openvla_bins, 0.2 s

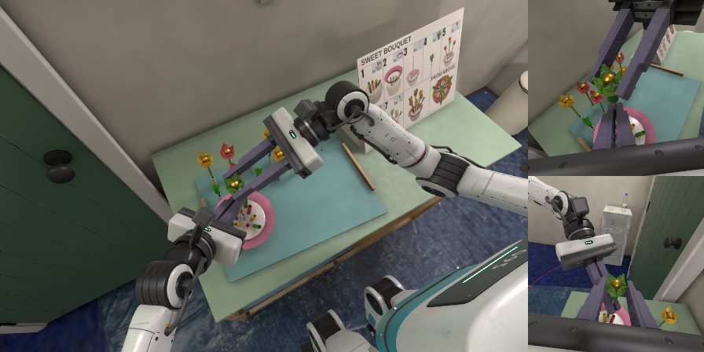R -57 19 544, -78 58 24, -45 -79 43, 37. L -58 52 607, 31 -38 87, 92 34 -18, 4. Camera 765, -2 -47 -88

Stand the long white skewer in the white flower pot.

128 128 127 128 128 128 108 128 128 128 128 128 128 0
